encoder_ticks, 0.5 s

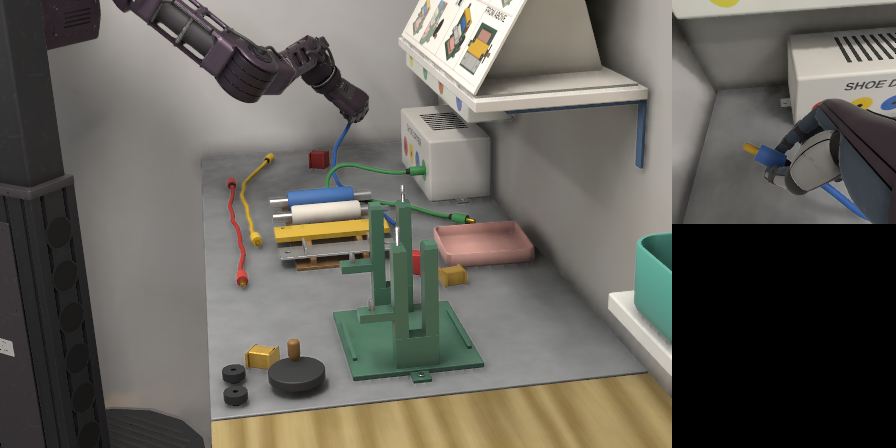R joints 9 51 -18 96 22 -60 115, 516 -375 922, 53 36 -77, 27 -93 -25, 6, tips 13 25 104, 14 50 105, 6 38 53, -9 35 47, -18 35 43. Torso joints 782. Base. Camera -1305 -1494 1447, 79 51 -34, 53 -85 -5
2153,2625,1849,3142,2294,1360,3352,6,13,25,104,14,50,105,6,38,53,-9,35,47,-18,35,43,782,0,0,2048

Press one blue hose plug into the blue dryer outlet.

1997,2686,2020,3247,2384,1298,3551,0,14,41,99,16,37,100,6,38,53,-9,35,47,-18,35,43,782,0,0,2048
